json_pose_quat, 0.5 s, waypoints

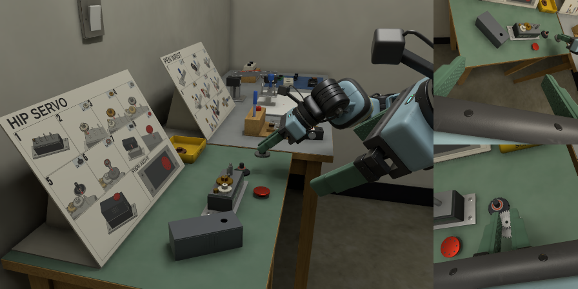R 545 -304 74, 74 -3 -68, -4 -100 1, 14. L 432 164 266, 53 -54 -65, -50 -82 27, 110. Base. Camera 520 582 447, 15 -91 -38, -99 -17 0
{"right": {"position": [0.545, -0.304, 0.074], "rotation": [0.011, 0.915, -0.018, 0.402], "gripper": 0.014}, "left": {"position": [0.432, 0.164, 0.266], "rotation": [0.227, 0.889, -0.192, 0.349], "gripper": 0.110}, "base": [0.000, 0.000, 0.000]}

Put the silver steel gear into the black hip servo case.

{"right": {"position": [0.595, -0.205, 0.116], "rotation": [-0.030, 0.912, 0.066, 0.403], "gripper": 0.000}}
